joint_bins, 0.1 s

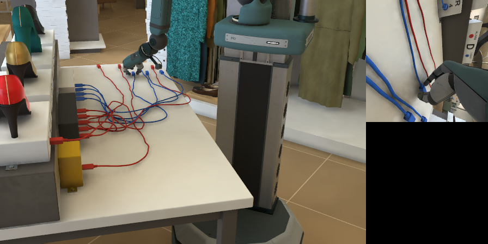R joints 103 64 109 -44 -59, -91 -539 14, -60 -28 -75, 49 -87 -7, 10, tips 15 29 124, 15 65 125, 7 43 74. Torso joints 699. Base. Camera 1583 372 628, -85 -34 -41, -38 93 2

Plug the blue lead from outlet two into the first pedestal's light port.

128 128 128 128 128 15 128 131 128 128 124 128 128 128 128 128 128 128 128
